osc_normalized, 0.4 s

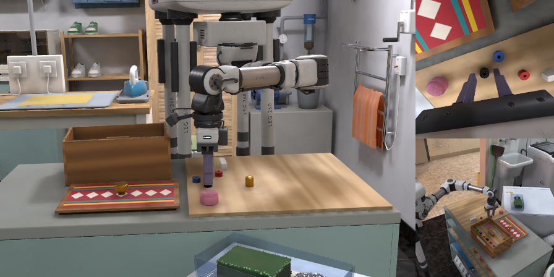R 738 -236 33, -1 0 -100, -96 29 1, 36. Base. Camera 1835 -526 390, -94 25 -23, 26 97 -2

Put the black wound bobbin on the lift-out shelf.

[-0.002, 0.000, -0.041, 0.000, 0.000, 0.000, 0.99, 0.000, 0.000, 0.000]
